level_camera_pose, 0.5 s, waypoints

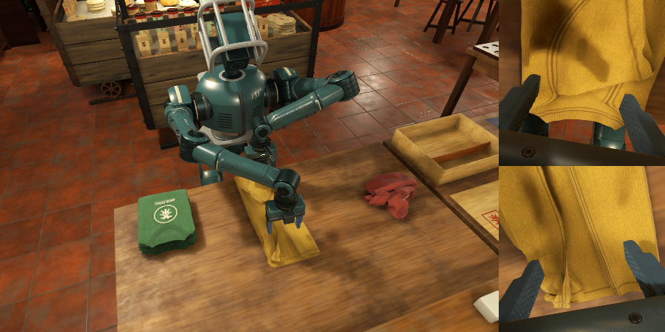R 93 829 598, 1 100 2, 98 -2 22, 83. L 25 829 850, -1 100 -2, -97 -1 -25, 83. Base. Camera 1691, -1 68 73, 100 2 0
R523707399501600502598498522083 L506707463499600498403499475083 B500500500

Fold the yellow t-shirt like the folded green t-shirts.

R518706396510599508599491487072 L519702458494600495400494505071
